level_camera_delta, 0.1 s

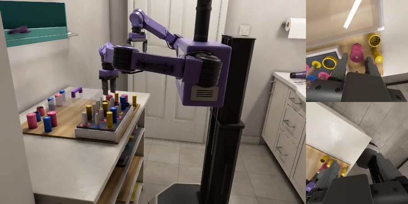R -90 204 1400, 0 100 0, 84 0 55, 94. L -218 372 1148, 0 100 0, 54 0 84, 45. Camera 1266, 1 34 94, 100 -4 0

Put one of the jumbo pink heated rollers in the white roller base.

R500500500 L500514500
